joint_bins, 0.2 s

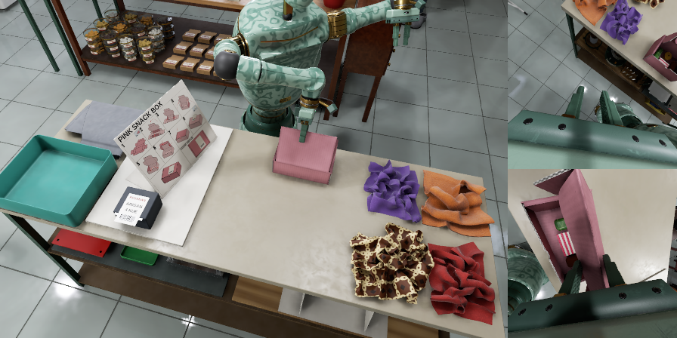R joints 134 24 -114 107 -115 99 -2, 530 -130 965, 27 -22 -94, 71 -61 35, 39. L joints 130 89 -63 128 -117 132 -18, 372 370 1124, 46 -12 -88, -26 -97 0, 30. Torso joints 213. Base. Camera 1287 -665 1927, -57 25 -78, 41 91 0

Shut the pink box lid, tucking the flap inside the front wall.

127 110 119 144 104 132 161 85 128 128 128 128 128 128 128 70 128 128 128 128
